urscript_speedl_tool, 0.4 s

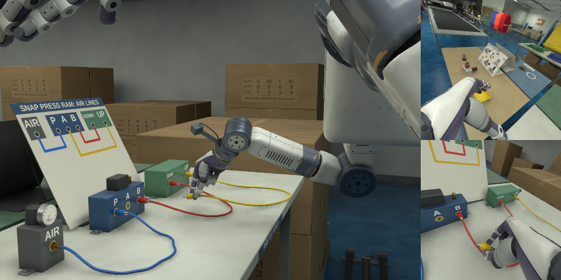R -45 313 1147, -37 92 -12, -28 1 96, 6, tips 15 29 124, 16 56 125, 6 45 63, -10 43 56, -22 41 51. L -135 -58 384, -55 68 49, 59 -9 80, 96, tips 15 12 123, 21 -106 124, 4 -106 125, -13 -107 122, -28 -104 102. Base. Camera 387, 0 14 99, 100 0 0

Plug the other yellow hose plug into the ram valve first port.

speedl(in_tool([0.114, -0.027, 0.054, -0.26, 0.02, 0.67]), a=5) # right
rq_move(255) # right
set_thumb([0.000, 0.000, 0.000]) # right
set_index([0.000, 0.000, 0.000]) # right
set_middle([0.000, 0.000, 0.003]) # right
set_ring([0.000, 0.000, 0.000]) # right
set_little([0.000, 0.000, 0.000]) # right
speedl(in_tool([0.000, 0.000, 0.000, 0.00, 0.00, 0.00]), a=5) # left
rq_move(0) # left
set_thumb([0.000, 0.000, 0.000]) # left
set_index([0.000, 0.000, 0.000]) # left
set_middle([0.000, 0.000, 0.000]) # left
set_ring([0.000, 0.000, 0.000]) # left
set_little([0.000, 0.000, 0.000]) # left
set_base([0.000, 0.000, 0.000])
